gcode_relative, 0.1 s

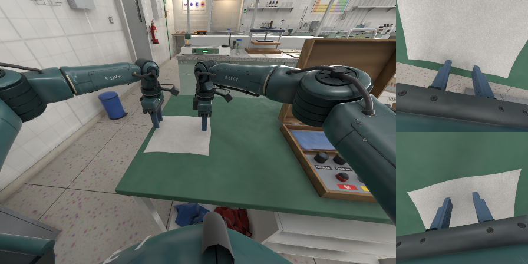R 558 25 851, 0 0 -100, -100 -4 0, 40. L 553 222 852, 0 2 -100, -100 -2 0, 40. Base. Head 6 40. Camera 114 8 1182, 76 8 -64, 10 -100 0

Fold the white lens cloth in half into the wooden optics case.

T1 G91 G1 X-0.6 Y0.5 Z-5.8
T2 G91 G1 X-0.6 Y0.5 Z-6.1
